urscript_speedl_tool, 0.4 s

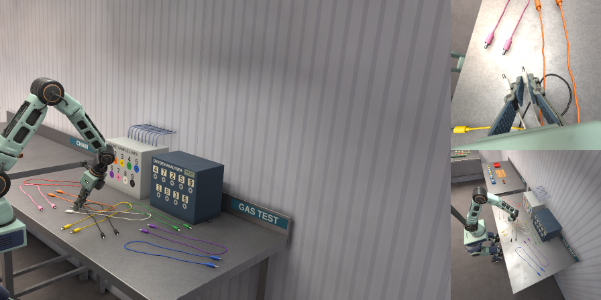R -580 716 1672, -46 88 14, 28 -1 96, 12. Base. Camera 741, 2 24 97, 100 -8 0

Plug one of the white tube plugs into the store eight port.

speedl(in_tool([0.032, 0.045, -0.076, -0.14, 0.00, 0.26]), a=5)
rq_move(255)
set_base([0.000, 0.000, 0.000])
